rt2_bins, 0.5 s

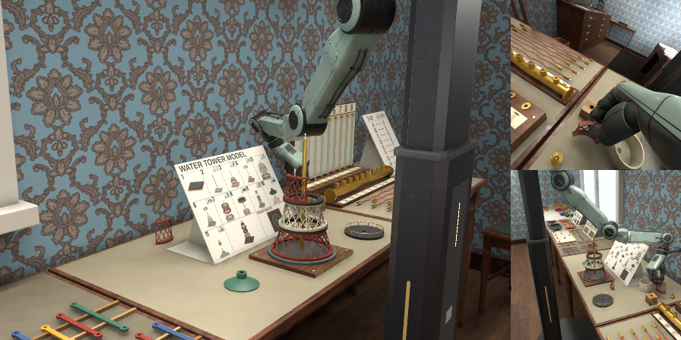R 511 -410 864, 12 -25 -96, -99 -10 -10, 0, tips 19 47 148, 31 60 149, 9 63 149, -14 51 68. Base. Camera -502 1256 1348, 57 -79 -22, -81 -59 1

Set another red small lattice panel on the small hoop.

0 128 121 176 130 130 188 255 129 128 128 128 128 128 128 128 128 128 129 127 128 128 128
